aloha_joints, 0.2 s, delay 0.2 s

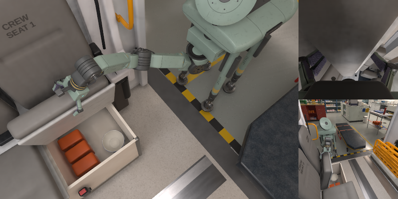R joints 22 114 -51 41 -130 106 4, 921 -83 728, 53 -26 -81, 0 95 -30, 120. Torso joints 100. Camera 869 437 1524, -26 -36 -90, -80 60 -1
[0.384, 1.993, -0.893, 0.724, -2.266, 1.851, 0.072, 1.00, 0.100]

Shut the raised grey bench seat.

[0.391, 1.984, -0.893, 0.735, -2.263, 1.847, 0.075, 1.00, 0.100]
